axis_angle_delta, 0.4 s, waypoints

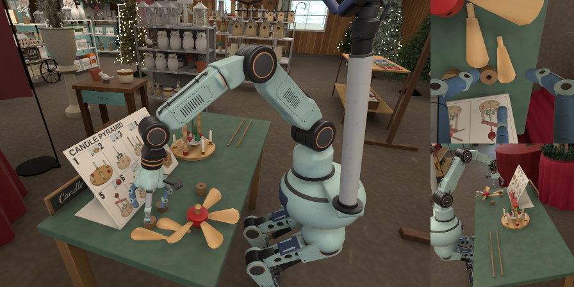R 514 293 96, 12 13 -98, 73 67 17, 76, tips 0 -46 146, 40 23 147, -40 23 146. Base. Camera 292 836 624, 4 -88 -47, -100 -6 2

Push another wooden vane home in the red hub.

position: 3.1 1.8 -1.7; rotation: 0.13 0.64 -0.76 25.8; gripper: 7.5; thumb: 0.0 0.0 0.0; index: 0.0 0.0 0.0; middle: 0.1 0.0 0.0
base: 0.0 0.0 0.0
